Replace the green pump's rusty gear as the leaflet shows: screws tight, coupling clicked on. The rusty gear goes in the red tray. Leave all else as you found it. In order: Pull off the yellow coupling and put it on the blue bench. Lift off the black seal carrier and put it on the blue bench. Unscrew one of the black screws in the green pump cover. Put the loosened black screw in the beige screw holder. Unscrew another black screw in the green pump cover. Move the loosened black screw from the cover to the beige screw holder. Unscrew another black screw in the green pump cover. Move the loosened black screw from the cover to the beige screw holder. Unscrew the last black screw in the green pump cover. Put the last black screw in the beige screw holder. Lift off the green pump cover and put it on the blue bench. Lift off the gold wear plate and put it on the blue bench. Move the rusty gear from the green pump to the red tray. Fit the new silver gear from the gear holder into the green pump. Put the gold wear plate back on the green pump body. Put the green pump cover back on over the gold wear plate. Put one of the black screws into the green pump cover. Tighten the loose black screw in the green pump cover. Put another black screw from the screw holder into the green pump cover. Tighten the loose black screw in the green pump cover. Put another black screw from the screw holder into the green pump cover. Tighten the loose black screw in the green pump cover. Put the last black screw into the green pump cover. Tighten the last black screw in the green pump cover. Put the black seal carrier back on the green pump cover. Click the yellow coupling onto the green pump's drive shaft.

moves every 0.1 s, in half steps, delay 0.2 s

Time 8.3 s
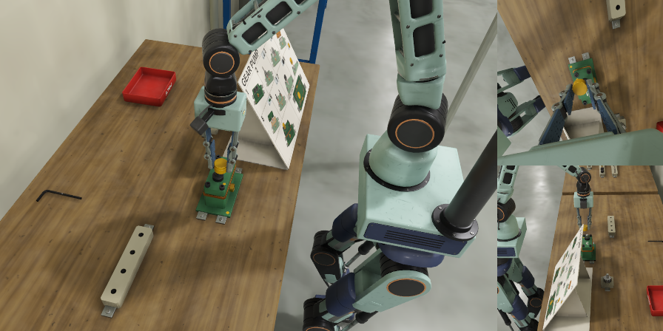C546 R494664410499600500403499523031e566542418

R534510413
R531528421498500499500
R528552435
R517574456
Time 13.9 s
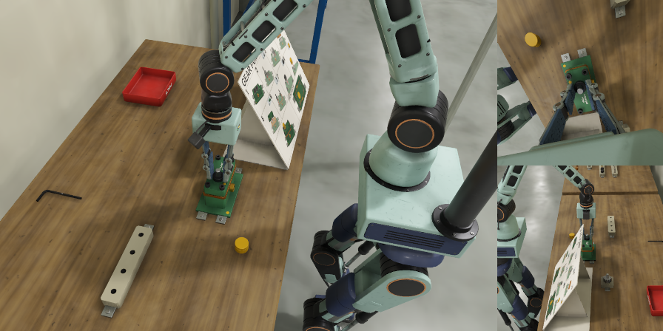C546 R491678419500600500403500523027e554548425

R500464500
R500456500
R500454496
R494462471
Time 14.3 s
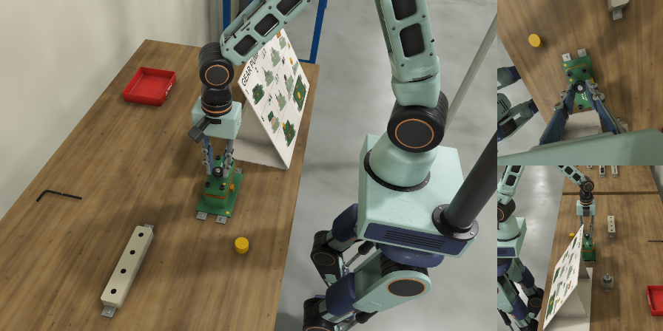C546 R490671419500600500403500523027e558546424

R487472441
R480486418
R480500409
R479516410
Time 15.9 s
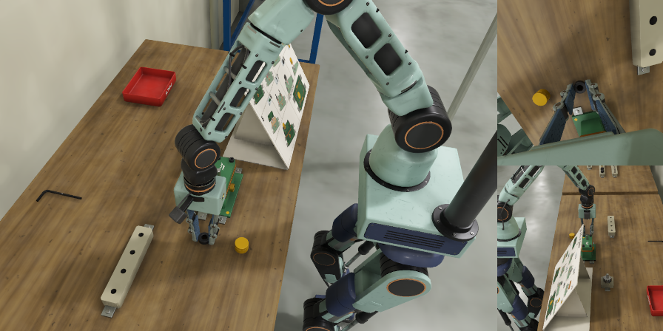C546 R483698387500600500403500523027e533561413

R500502500500500500512
hold
hold
hold
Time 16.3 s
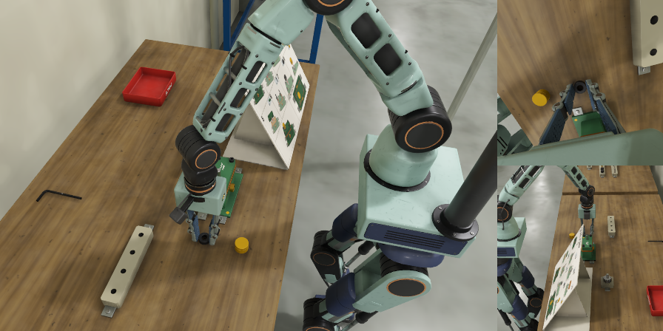C546 R483698387500600500403500523039e533561412

R500492500
R500478500
R499462502500510500500
R501446503500526500500
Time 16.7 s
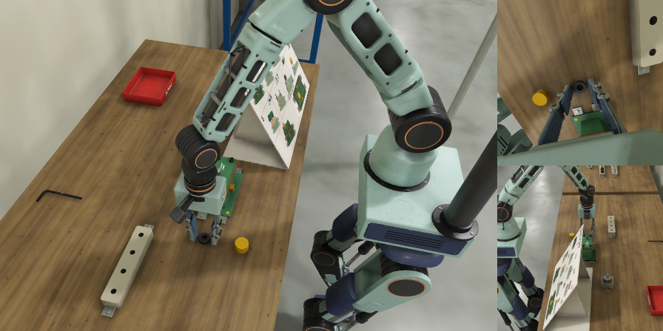C546 R483696387500600500403500523039e535560413

R501438505500534500500
R504436509500538500500
R505440515500538500500
R506440520501538498500
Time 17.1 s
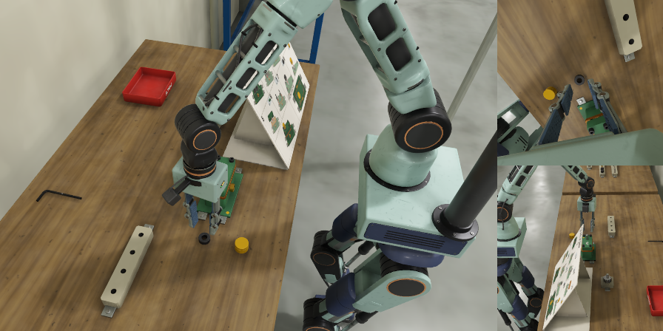C546 R484683388499600500411499545039e543553412

R509446531499538497500
R513456540498538499500
R516468551500540500500
R519482558500540500500
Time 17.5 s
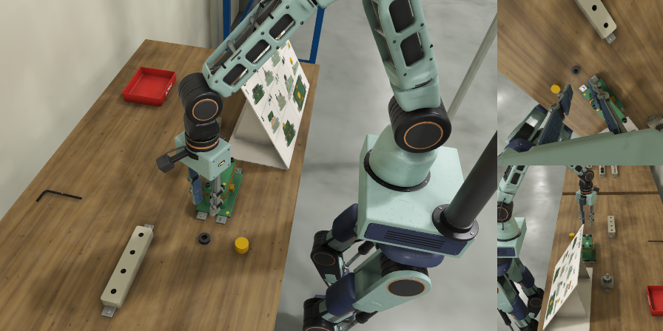C546 R486670396500600500430500572039e553547413

R519494561501538498500
R519500565501538498500
R520502563500538500500
R518500562500538500500
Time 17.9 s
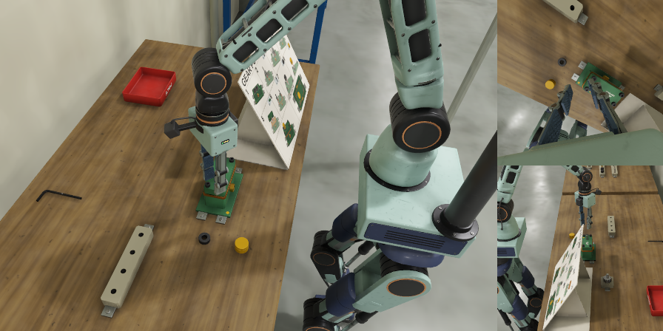C546 R490669408500600500452500587039e559545415

R521500562501538498500
R519500561501538498500
R519500561500538500500
R519500561500538500500
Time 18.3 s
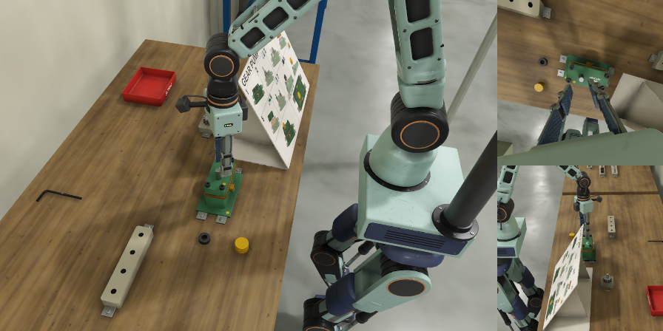C546 R495669423500600500483500599039e563543418

R517502553501532498500
R514506539501524498500
R509506524502516501500
hold
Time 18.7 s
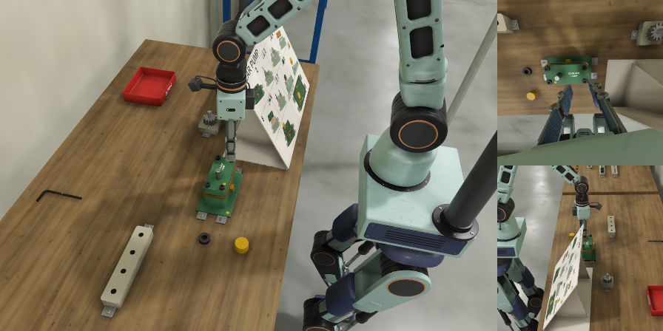C546 R499670433500600499505500600039e564543420

R499500502
hold
hold
R500500500500546500482
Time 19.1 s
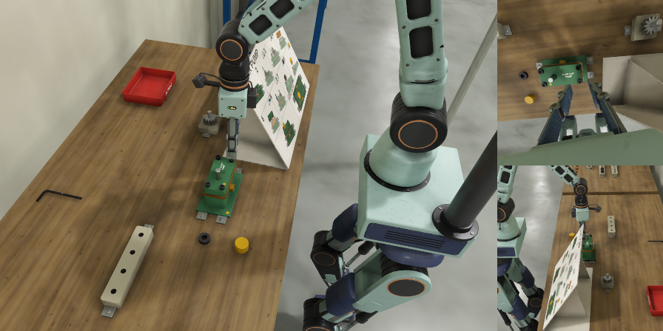C546 R499670434500600500506500600039e565543420

R500500500498592499500
R500500500498606499500
R500500500500608500500
R500500500500608500500
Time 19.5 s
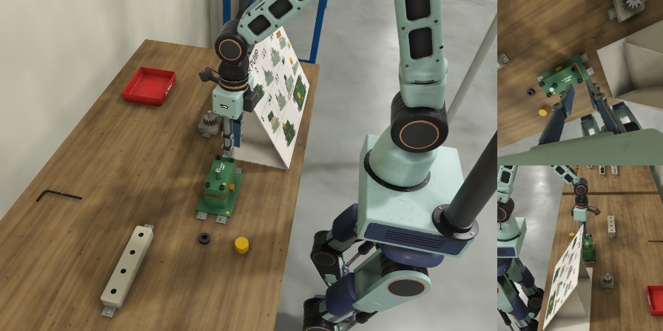C546 R499670434500600500565500576021e564543418

R500500500500610500500
R500500500500608500500
R500500500500608500500
R500500500500606500500
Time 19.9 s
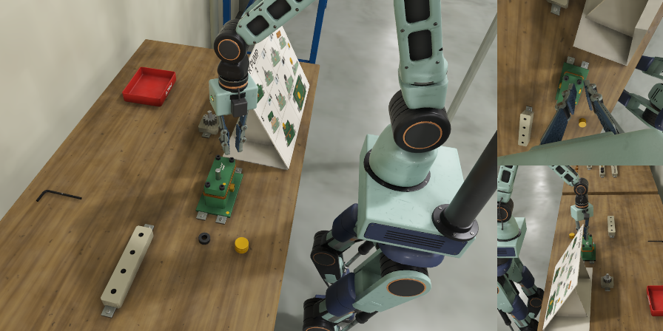C546 R499670434500600500599500513021e563543415

R500500500500608500500
R500500500500610500500
R500500500500610500500
R500500500500606500500
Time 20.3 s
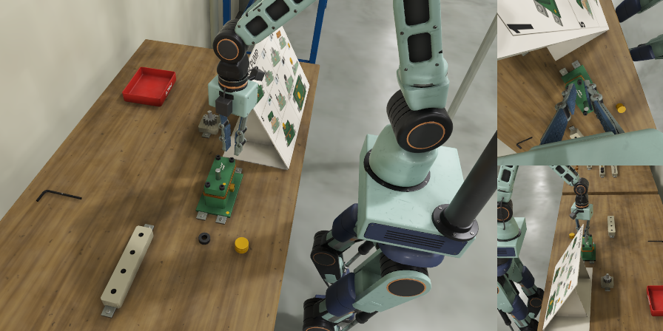C546 R499670434500600500577500436021e563543413

R500504500500600500500
R500516500500562500500
R500530500
R498534499
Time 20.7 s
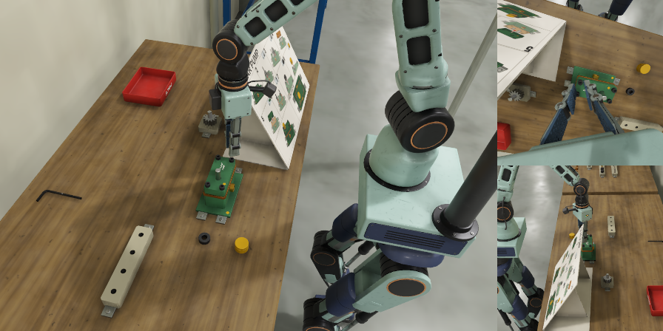C546 R499672434500600500518500402021e561544410

R500530500
R500522500
R500516500
hold
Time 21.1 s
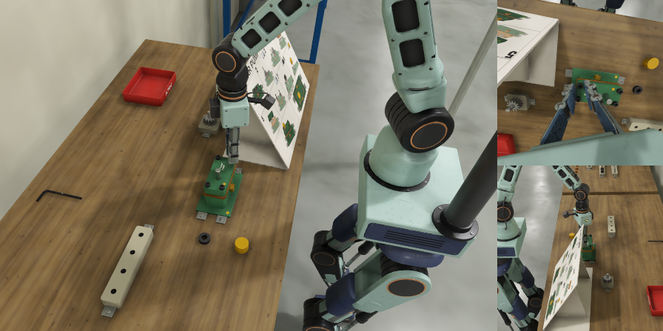C546 R499678434501600500519500402021e556546410

hold
hold
R500500500502500501479
hold
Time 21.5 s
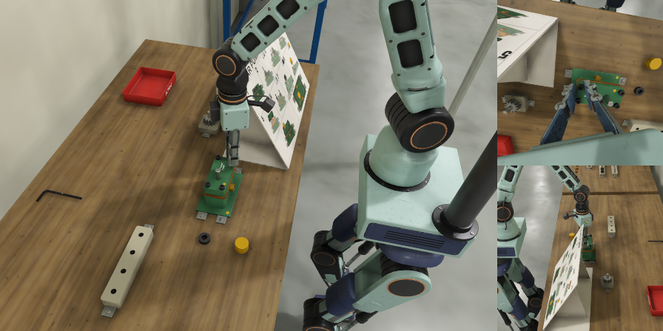C546 R499679434500600500519500402021e556546410

hold
hold
hold
hold
